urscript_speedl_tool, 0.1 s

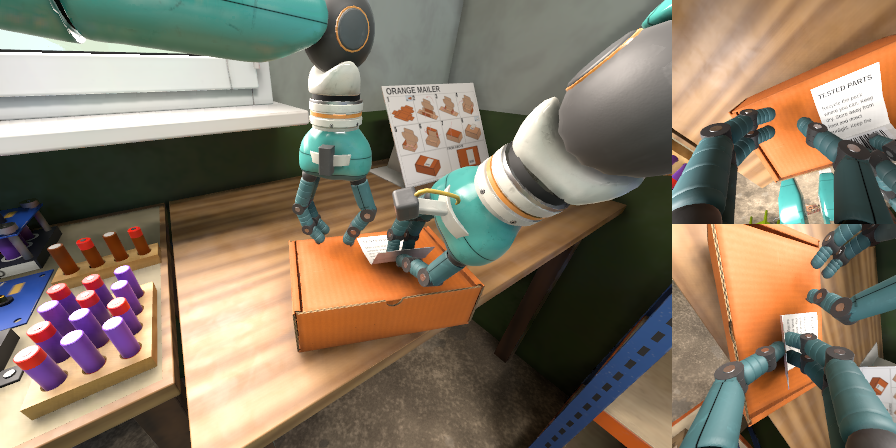R 87 203 263, -31 80 51, -11 -56 82, 0, tips 0 -6 145, 12 7 146, -12 7 146. L -4 204 318, -2 100 1, 96 3 -28, 24, tips 0 24 147, 12 -17 146, -12 -17 147. Base. Head 0 31. Camera 307, 0 51 86, 100 0 0

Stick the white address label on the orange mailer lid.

speedl(in_tool([-0.001, -0.027, 0.024, 0.00, 0.00, 0.00]), a=5) # right
rq_move(255) # right
set_thumb([0.000, 0.000, 0.000]) # right
set_index([0.000, 0.000, 0.000]) # right
set_middle([0.000, 0.000, 0.000]) # right
speedl(in_tool([0.087, 0.101, -0.013, -0.02, -0.11, 0.08]), a=5) # left
rq_move(215) # left
set_thumb([0.000, 0.000, 0.000]) # left
set_index([0.000, 0.000, 0.000]) # left
set_middle([0.000, 0.000, 0.000]) # left
set_base([0.000, 0.000, 0.00])
set_head([0.00, 0.00])
